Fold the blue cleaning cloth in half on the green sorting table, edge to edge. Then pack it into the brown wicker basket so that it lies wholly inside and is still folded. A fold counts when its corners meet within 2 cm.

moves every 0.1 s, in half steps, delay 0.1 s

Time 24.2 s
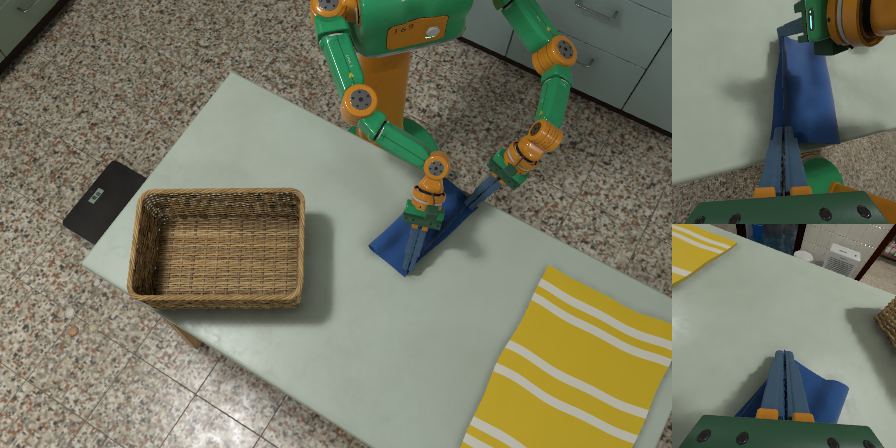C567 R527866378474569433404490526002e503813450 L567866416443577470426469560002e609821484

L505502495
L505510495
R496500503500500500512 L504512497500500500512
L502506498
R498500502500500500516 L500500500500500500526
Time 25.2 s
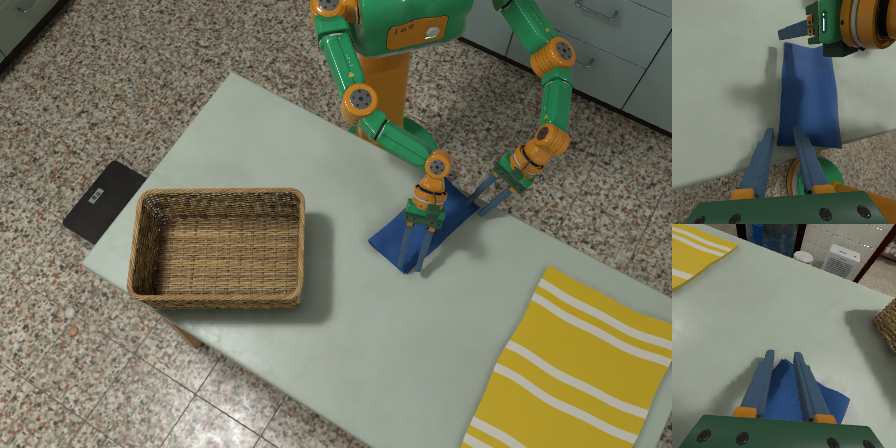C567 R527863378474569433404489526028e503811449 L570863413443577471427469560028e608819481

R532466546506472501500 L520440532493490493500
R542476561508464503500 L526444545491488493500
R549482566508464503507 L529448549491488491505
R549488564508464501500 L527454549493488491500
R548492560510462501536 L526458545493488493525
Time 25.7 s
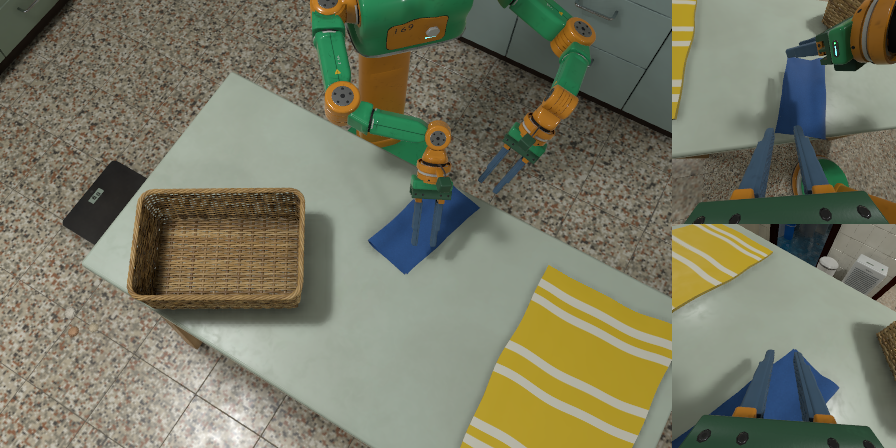C567 R536853388490572432401488502033e495806447 L576848421452578460420478555031e619814491

R548496560510462501500e492490499 L526462543493490493500
R548500560510462501520e494490499 L526464545493490493506
R547504562510462501500 L526470545495488491500
R547506562510462501500 L526474545495488491500
R549508562510462501500 L526476543493488491500
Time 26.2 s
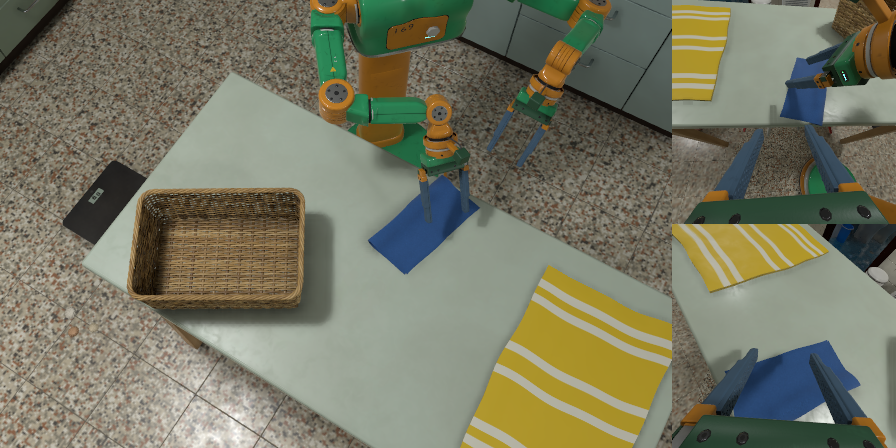C567 R550852404513578438406489467075e492803446 L583838433463578450412489547060e627808504

R549512562510462501500 L524480543493488493500
R549516562510462501500 L526484545493488493500
R544518557508464499500 L524488541493490491500
R525512535506478499500 L514494526
R508504513
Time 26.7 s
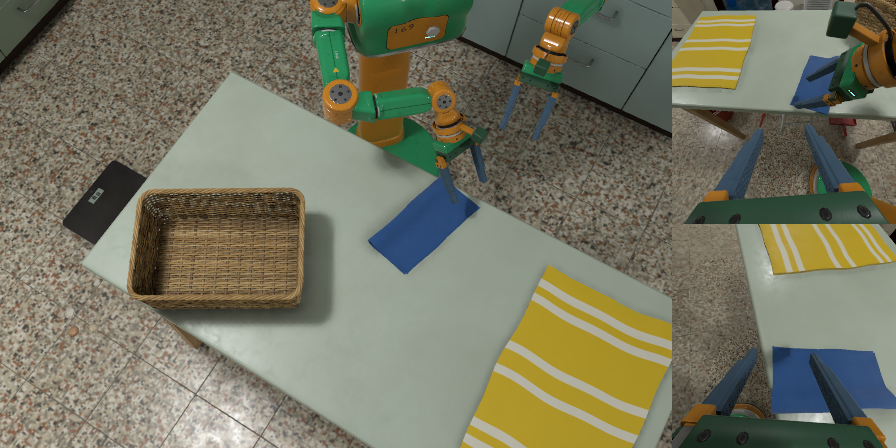C567 R564855419531582452423493437075e494805446 L591832444476576440407499537060e631803519

hold
hold
hold
hold
R496498503 L497498504
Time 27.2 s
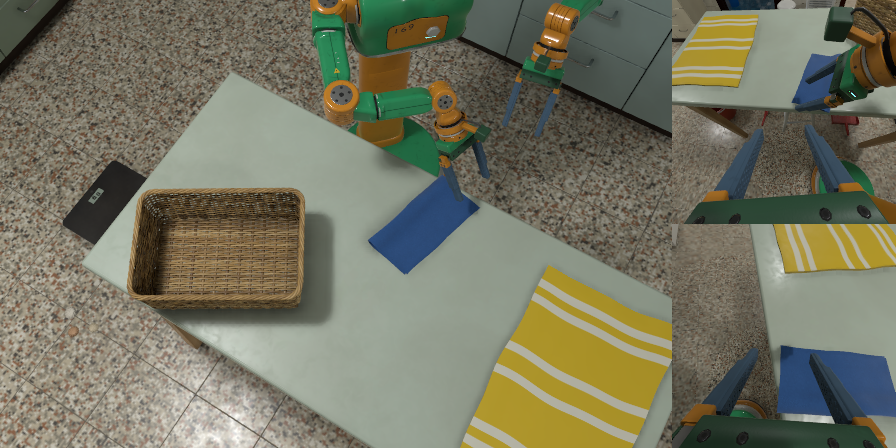C567 R565856420533583455425494434075e495805446 L591832445476577440407500537060e631802521

L495498505
hold
hold
hold
R488524498500500500485
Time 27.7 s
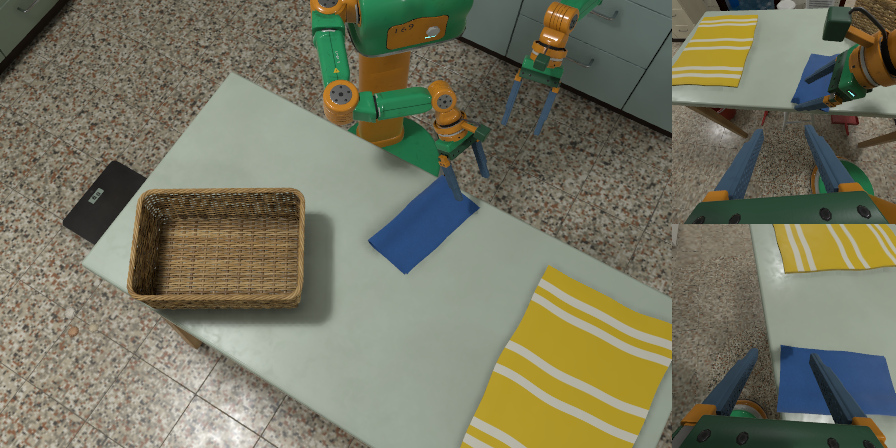C567 R565856420533583455425494434075e494805446 L591832445476577440407500537060e631802521

R479548495500500500471
R479552495
R485542496
R492530499
R496522501
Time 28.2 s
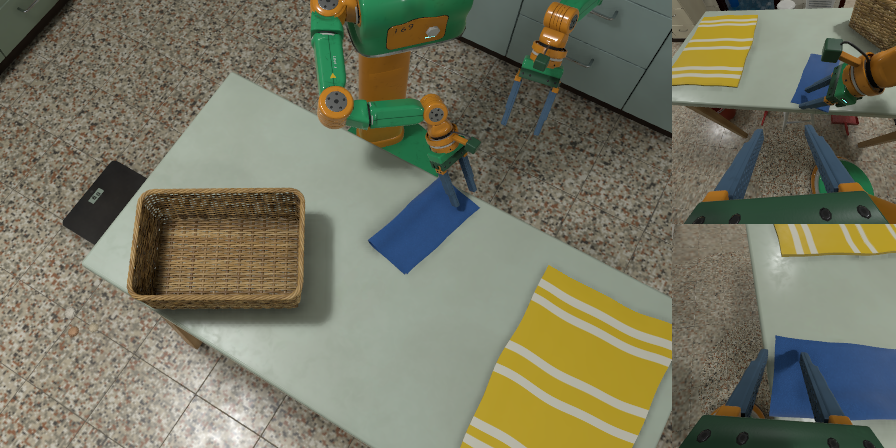C567 R561867419533583454425494434046e491810447 L591832445476577440407500537060e631802521

R498516502
R498510502
hold
hold
hold
R494506499498498502495
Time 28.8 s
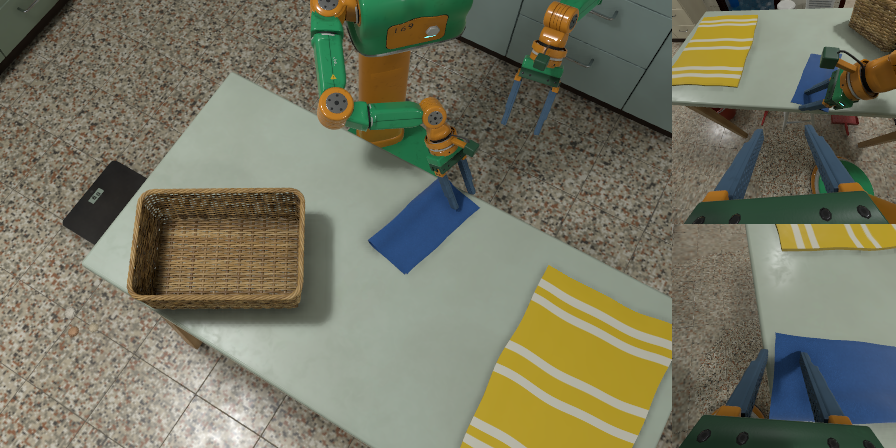C567 R561869419533582454425494434046e491812447 L591832445476577440407500537060e631802521

R489508495498498502489
R487510492499500504500
R484508488499502504491
R484508486 L495500495
R486508488499502504490
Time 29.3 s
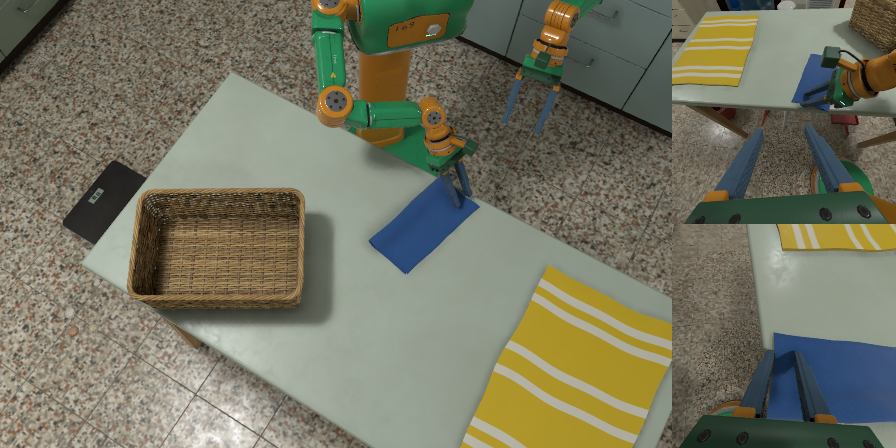C567 R560869419533582454426493434029e490813447 L591832446476576440407500537060e631802520

R488508487 L500500498500498500500
R490508489500500500490
R488508489504500497490 L498500498
R489506493507500495494
R491506493507502495494
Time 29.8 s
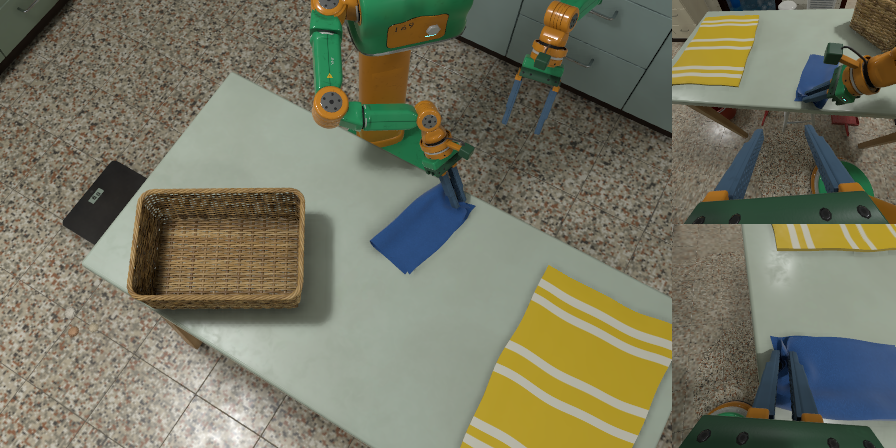C567 R558869417534582454425494434012e488812447 L591832445477576440407500536060e631802520

R494502497 L498500500
R494494497504500499500
R494484497
R496484501500500498500
hold
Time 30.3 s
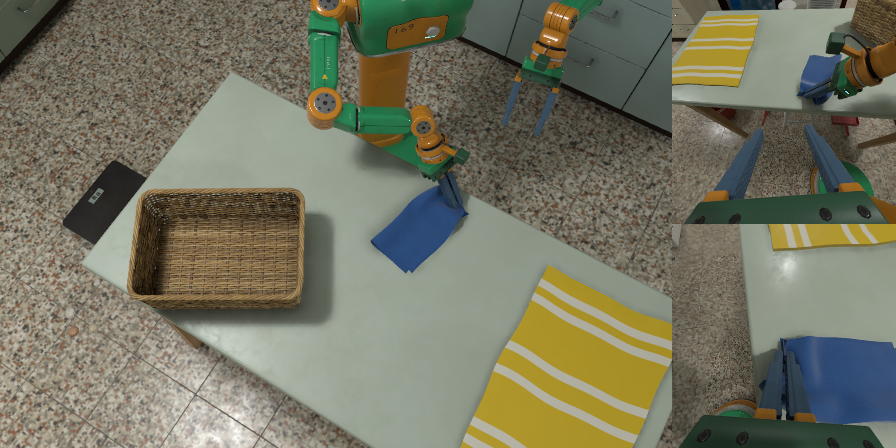C567 R557868415536583458425499434004e485811447 L591832445477577440407500536060e631802521

hold
hold
hold
hold
R498500500
R498500498
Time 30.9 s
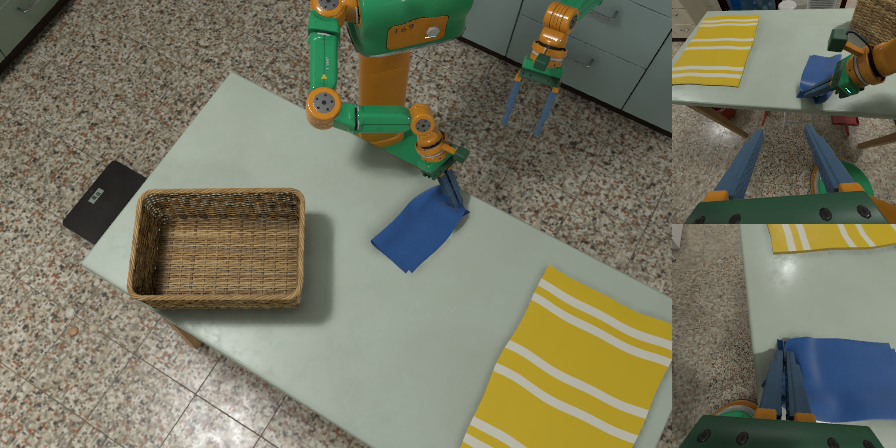C567 R557867415537583457425499434004e485811447 L591832445477577440407500536060e631802521

hold
hold
hold
R494490499
R489478495500502500500
R487472492
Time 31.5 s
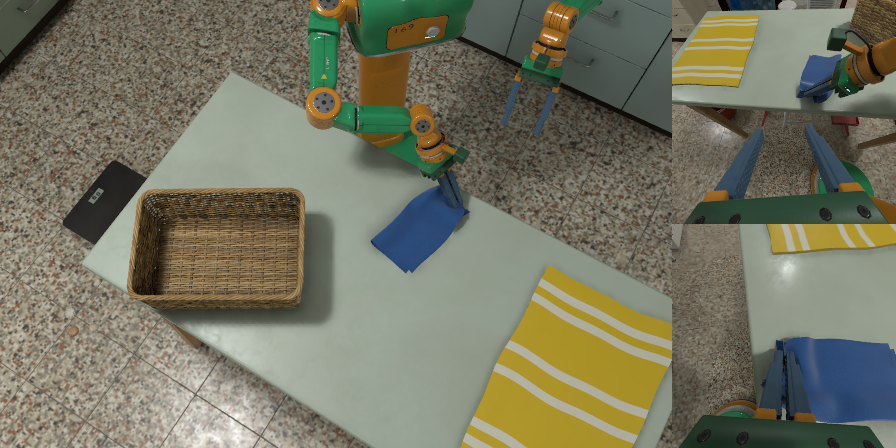C567 R557866415537583457425499434004e485811447 L591832445477577440407500536060e631802521

R487472492500502502500
R487470490
R487468490498502500500e490472497
R484464488498502500500e492476499
R484462488498502502500e494478499
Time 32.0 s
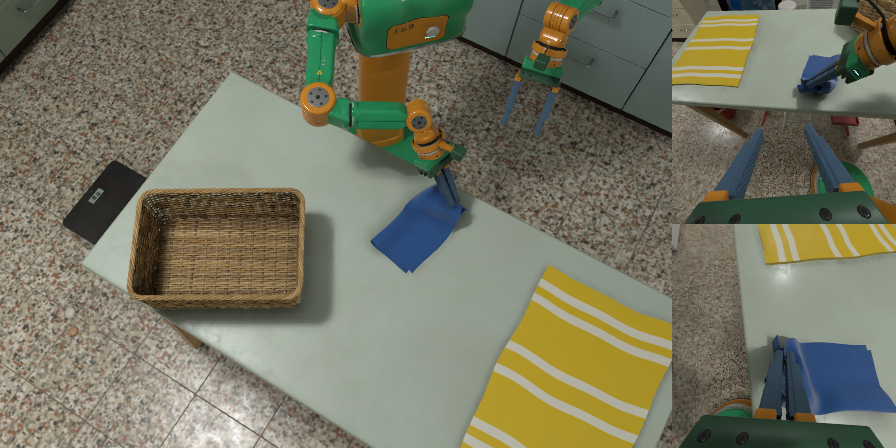C567 R554858412536583456424498435004e483805446 L591832445477577440407500536060e631802521

R484462488498504502500
R484460486496506503500
R483454482497506504500
R483454482497504504500
R482452484496504503500
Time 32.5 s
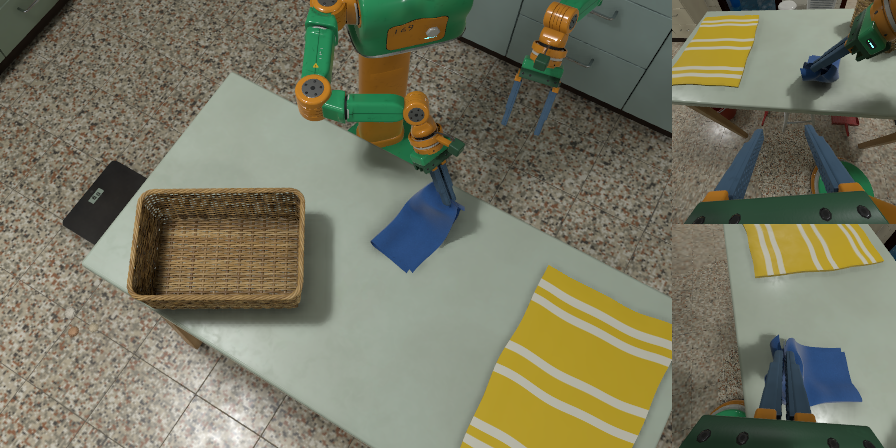C567 R550847408532583454422495438004e481799446 L591832445477577440407500536060e631803521

R478450485496506503500
R474448487497508504500
R472448490497508504500
R466446488497508504500
R460444487495508505500
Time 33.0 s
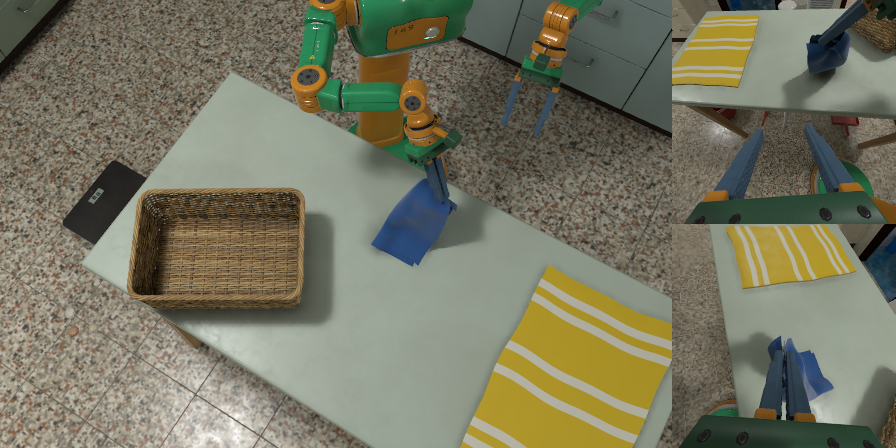C567 R544833404527583450419492442004e480792447 L591832445477577440407500536060e631803521

R454442486495510505500
R450442487495510505500
R446442485495510507500
R442444486495510507500
R437446484495510507500
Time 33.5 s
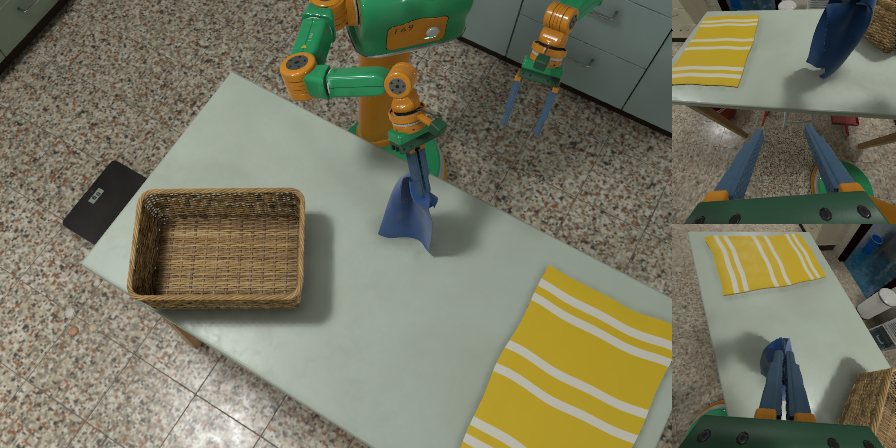C567 R532818401520582446416486448004e476785450 L591832445477577440407500536060e631803521

R433448485495510507500
R425450486493512507500
R419452487493512507500
R412452488495512507500
R406452488495512507500
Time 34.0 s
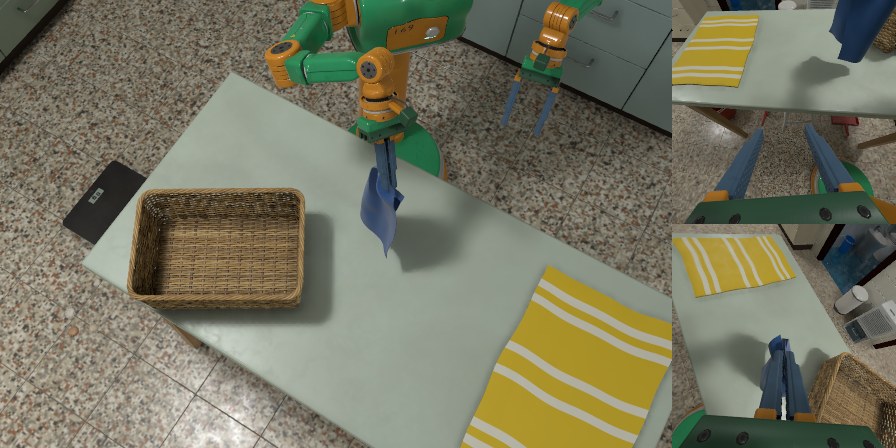C567 R514804397511580441412479457004e469780454 L591832445476577440407500536060e631803521

R400454489493512507500
R404460491495510509500
R437476494497508506500
R476490499
hold
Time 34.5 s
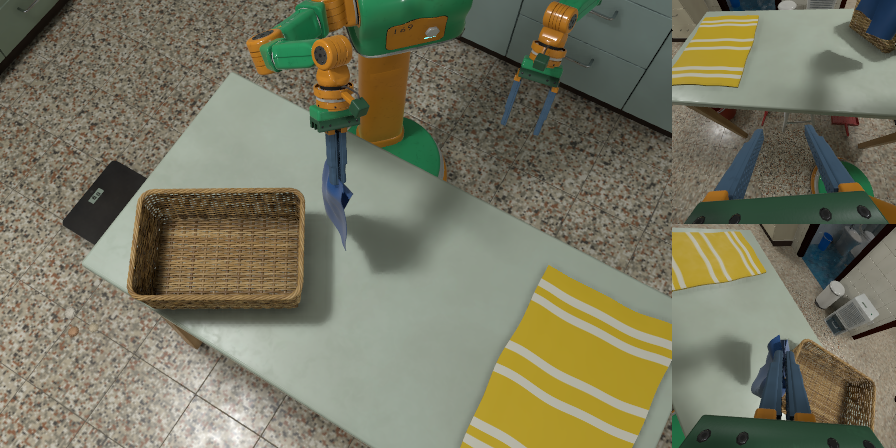C567 R492794395502578437410474464004e461778458 L590832445477577440407500536060e631803521

hold
hold
hold
hold
hold
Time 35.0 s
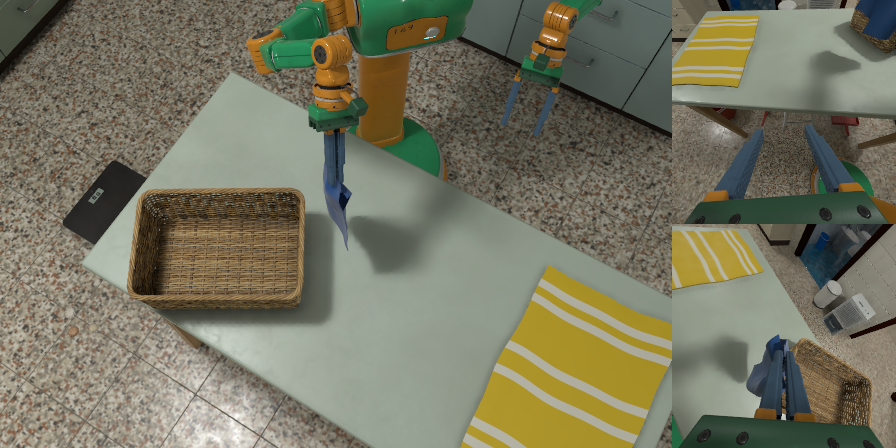C567 R491794395501578437410473465004e461778459 L591832445477577440407500536060e631803521

hold
hold
R500498502e498494500 L500498502e500492500
R500486502e498482500 L500486502e500482500
R499470504e498470500 L498470502e500468498
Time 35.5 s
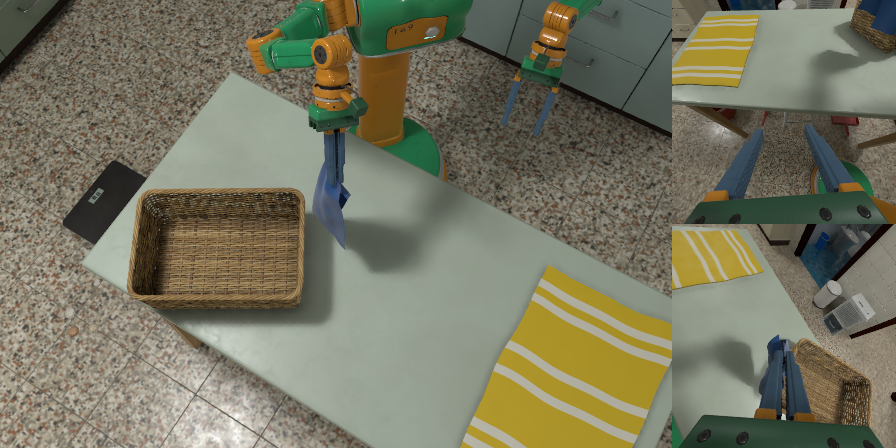C567 R491794395501578437410473465004e461778459 L591832445477577440407500536060e631802521

R499456504e502458500 L498456502e499460496
R498446502e506452499 L498446502e499456494
R500444502e506450499 L500446502e499456494
R500450502e504454499 L500452502e499456496
R500460502e500458500 L500458502e500458498
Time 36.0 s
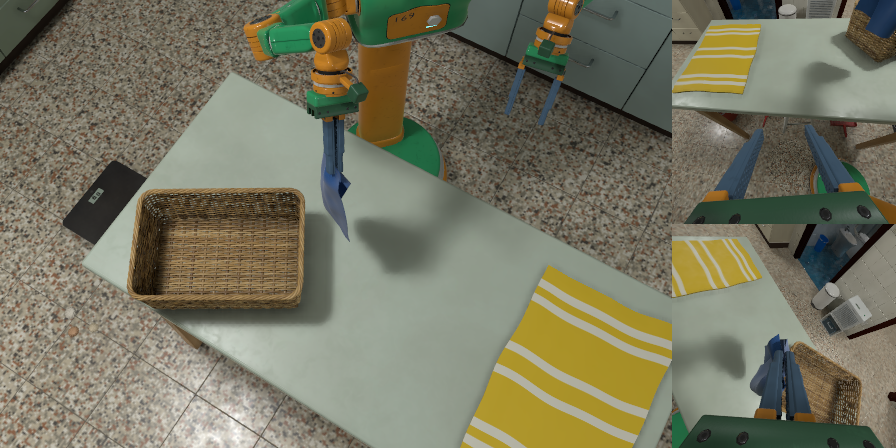C567 R491782395501578437410473465004e461766459 L591820445477577440407500536060e631792520

R498464502e498462500 L500462502e500458500
R498472502e494468499 L498472502e501462504
hold
hold
hold
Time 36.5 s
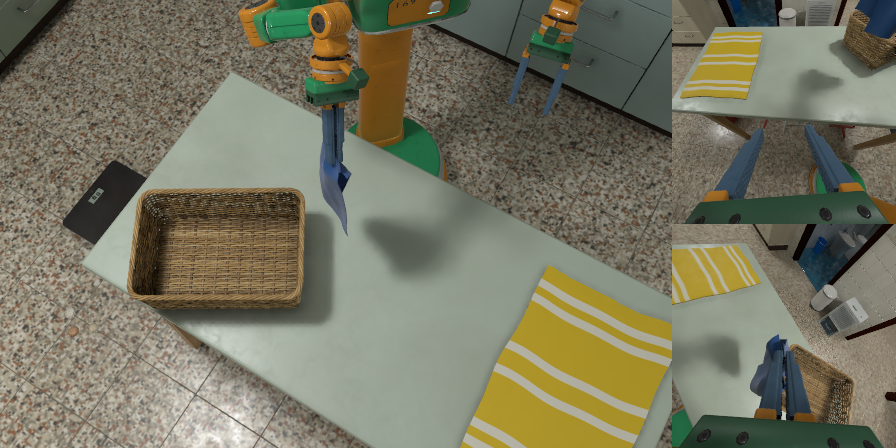C567 R491774395501578437410473465004e460758459 L591812445477577440407500536060e631782521

hold
hold
hold
hold
hold
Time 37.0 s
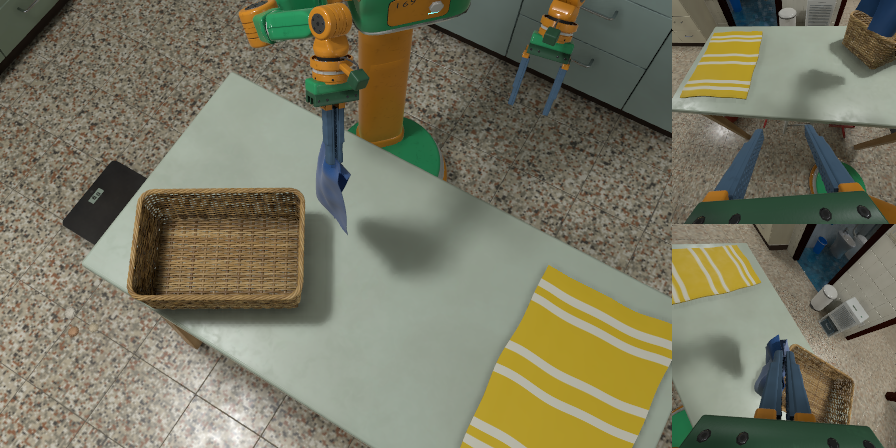C567 R491774395501578437410473465004e460758459 L591812445477577440407500536060e631782521

hold
hold
hold
hold
hold
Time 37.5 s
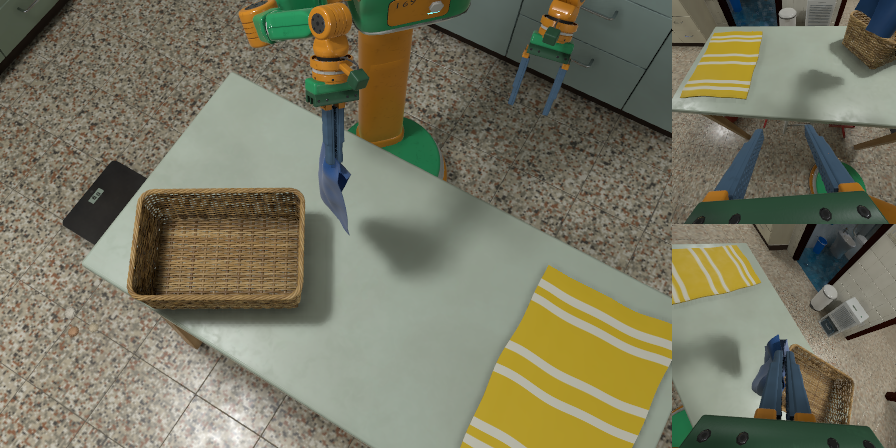C567 R491774395501578437410473465004e460758459 L591812445477577440407500536060e631782521

hold
hold
hold
hold
hold
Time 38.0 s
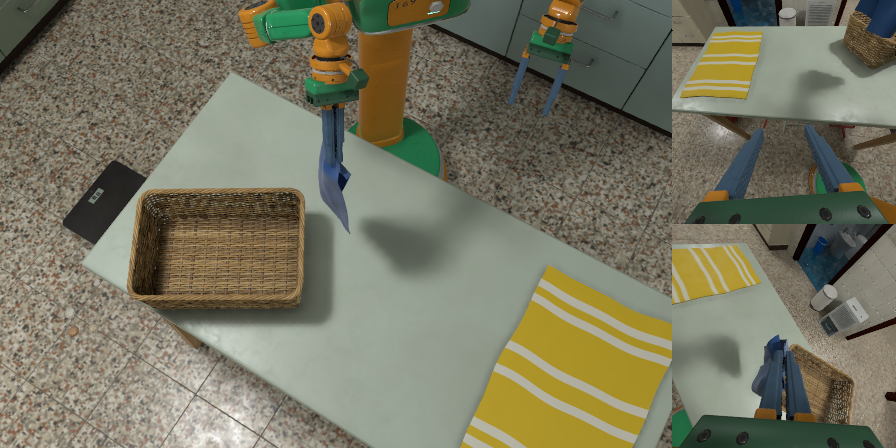C567 R491774395501578437410473465004e461758459 L591812445477577440407500536060e631782521

hold
hold
hold
hold
hold
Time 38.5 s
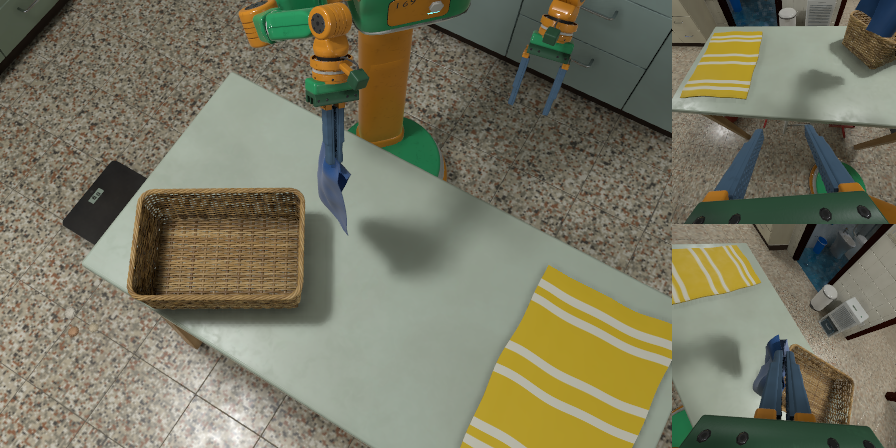C567 R491774395501578437410473465004e461758459 L591812445477577440407500536060e631782521

hold
hold
hold
R498504502 L500504502
R498516502e500516500 L500516502e500516498
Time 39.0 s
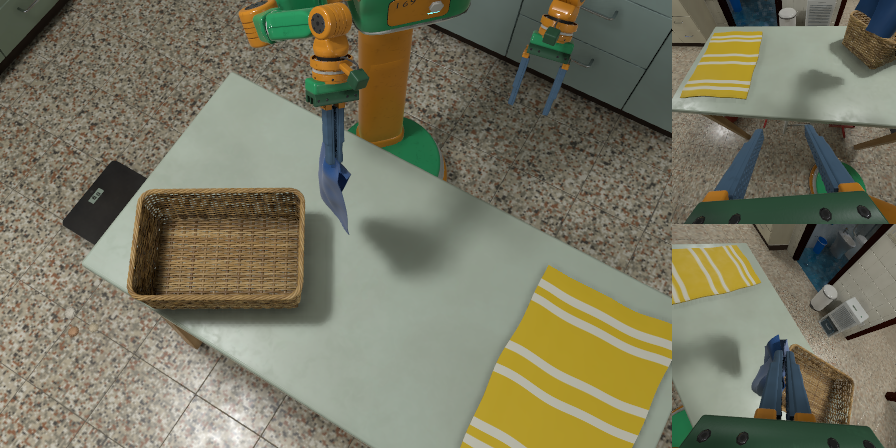C567 R491774395501578437410473465004e461758459 L591812445477577440407500536060e631782521

R500532502e502532500 L500532502e500532498
R500544502e500544500 L500546502e500542500
R500550502e496548501 L500550502e500544500
R499548504e498546500 L498546502e500544500
R499544504e500544500 L499544504e500544498
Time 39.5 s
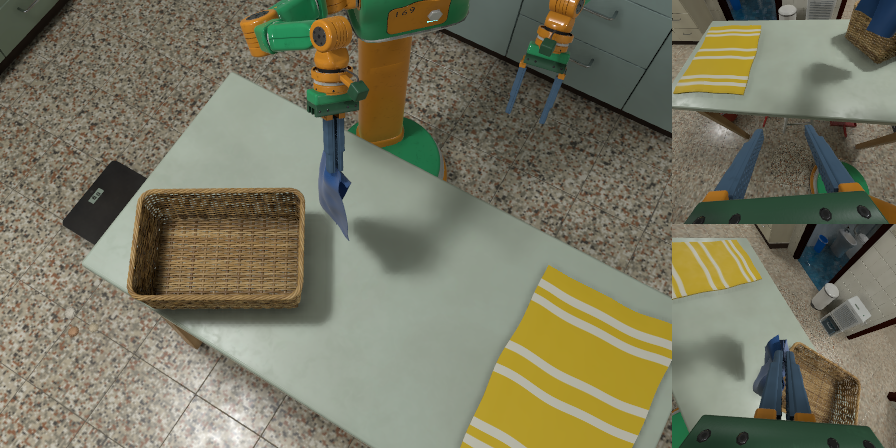C567 R491783395501578437410473465004e460766459 L591821445477577440407500536060e631790521

R499542504e502544498 L499542504e500544498
R500538502e504540497 L500538502e499542496
R500526502e508534499 L500528502e499540492
R500512502 Le499526492
hold
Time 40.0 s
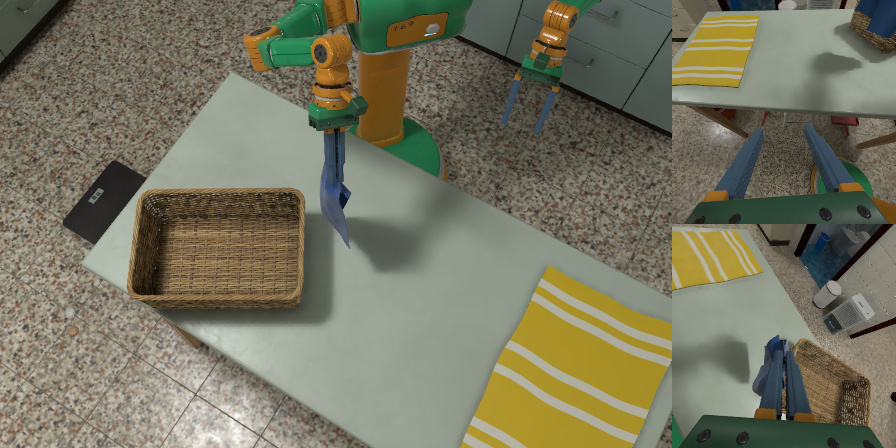C567 R491793395501578437410473465004e460777459 L591832445477577440407500536060e631801521

hold
hold
R498500502
hold
hold
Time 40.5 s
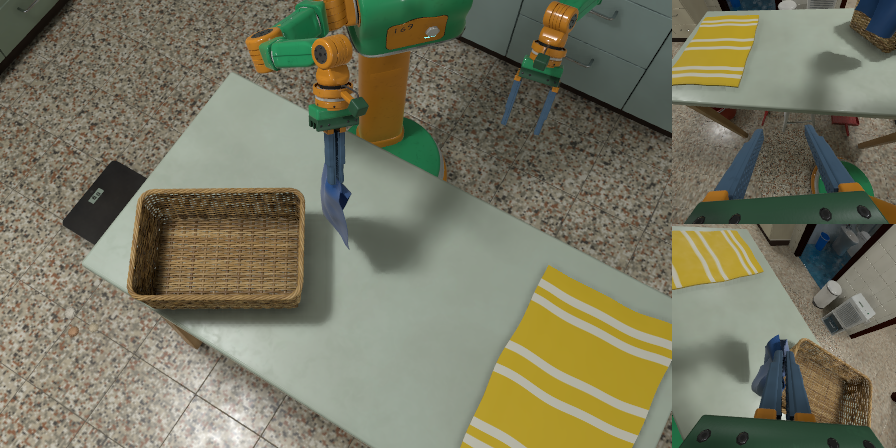C567 R491794395501578437410473465004e461778459 L591832445477577440407500536060e631802521

hold
R519512475496484501500
R537524449492468501500
R542530440490460501500
R539530446488460502500
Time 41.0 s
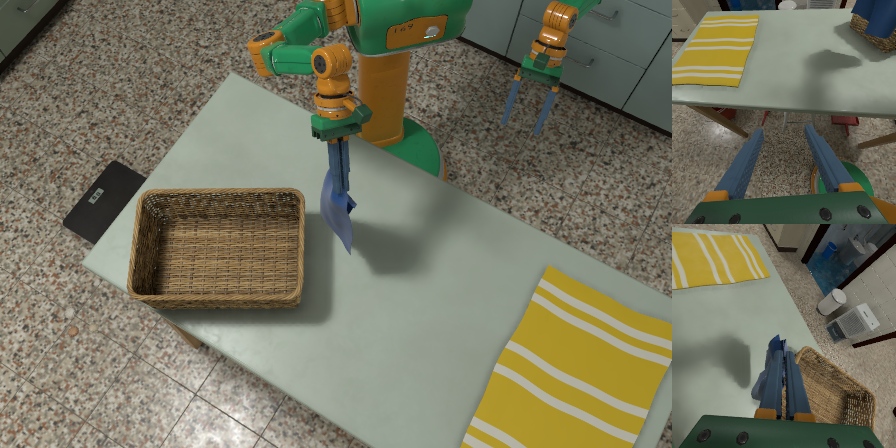C567 R495796389508576436415472456004e462780457 L591832445477577440407500536060e631802521

R533528457486462502500
R528528466488462502500
R524526469490464501500
R520526471490466501500
R519526477490468501500
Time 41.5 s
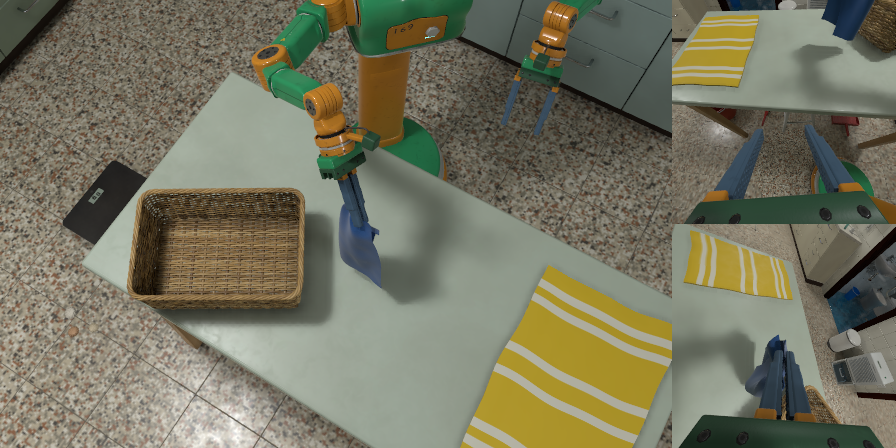C567 R503804377529570435434465433004e463786454 L591832445477577440407500536060e631802521

R518528485490470501500
R518530500494476499500
R520532513498486498500 L498500502
R527536533504494499500
R531542548508498499500
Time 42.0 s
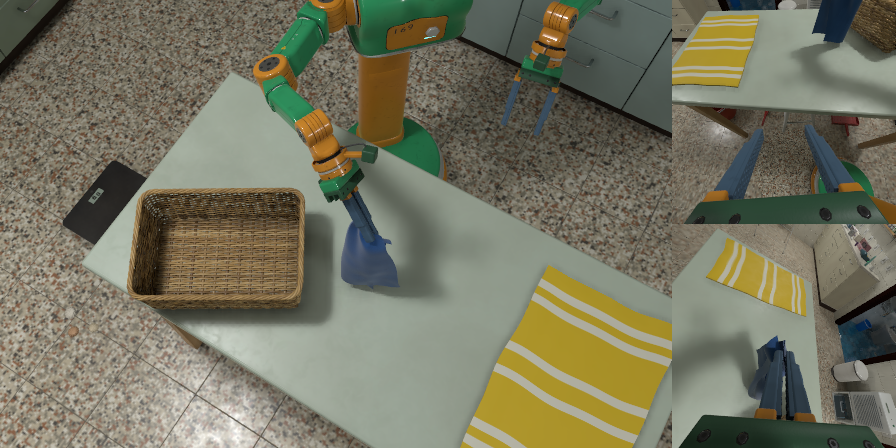C567 R508812374544566439451461422004e462792453 L591832445477577440407500536060e631802521

R534546558510500497500
R536552560512500496500
R538560559514500498500
R541568561518502498500
R541572563518502496500
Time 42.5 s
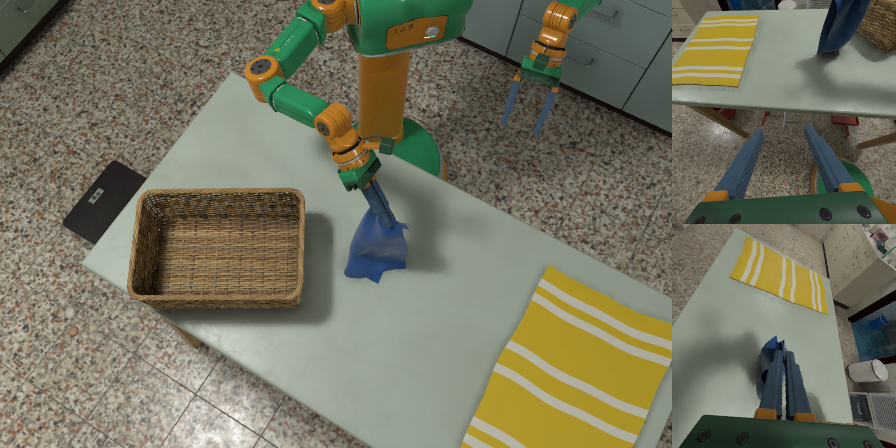C567 R518825387544570445450468419004e457797455 L591832445477577440407500536060e631802521

R541572563518502496500
R541570563518500496500e507516495
R541570563518500498500
R539568561518502498500
R538566559516502496500
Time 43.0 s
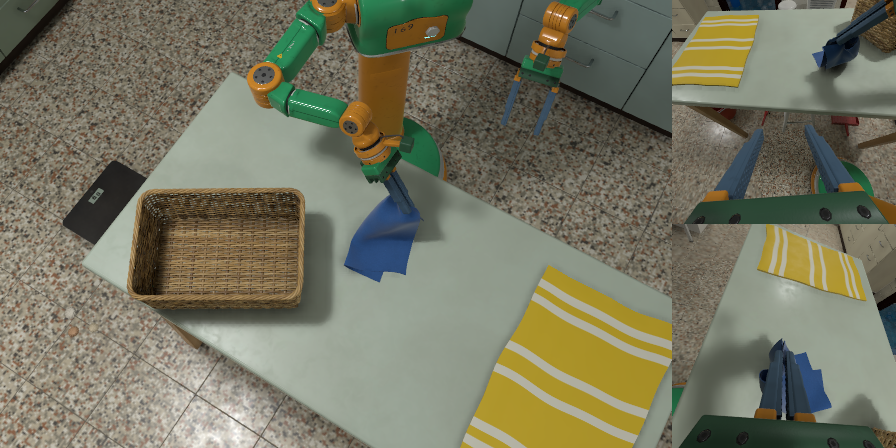C567 R529844403545577454448481417004e458802455 L591832445477577440407500536060e631802521

R536560556514500496500
R533556554514500498500
R529550549512500498500
R526546543510500497500
R523538539508500497500
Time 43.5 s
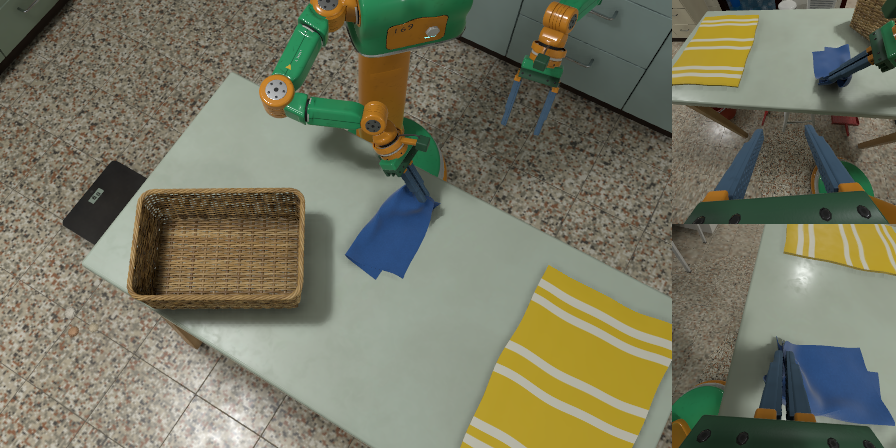C567 R539860417546581463446492416004e463809453 L591832445477577440407500536060e631802521

R521530534508500499500
R511518521504500499500
hold
hold
hold
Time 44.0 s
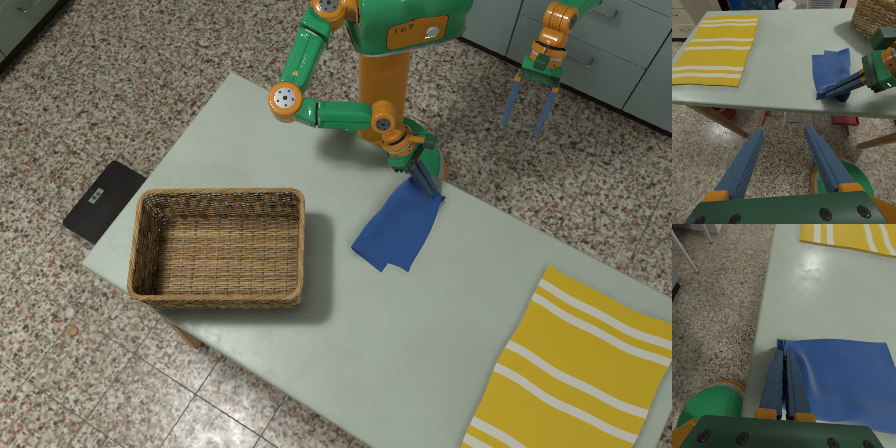C567 R543866423546582466445496416004e466813452 L591832445477577440407500536060e631802521

hold
hold
R500500502500500500510
R501500504500500500517 L498500500500502500500
R503500510 L496500501
R506500513500500500507 L494500501
